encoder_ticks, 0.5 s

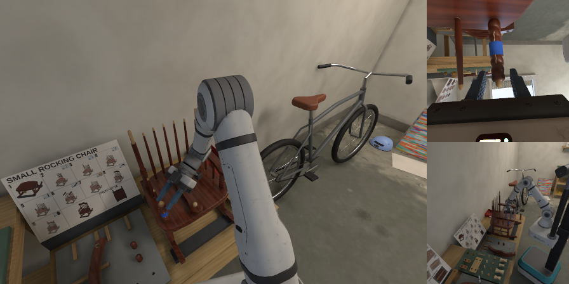R joints -9 38 114 51 76 25, 420 226 307, -54 68 -50, -78 -62 0, 42. Torso joints 485. Base. Camera 7 133 907, 75 -16 -64, -20 -98 0
1947,2482,3340,2626,2916,2336,42,485,0,0,2048

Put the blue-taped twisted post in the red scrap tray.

1929,2486,3355,2645,2897,2323,42,485,0,0,2048
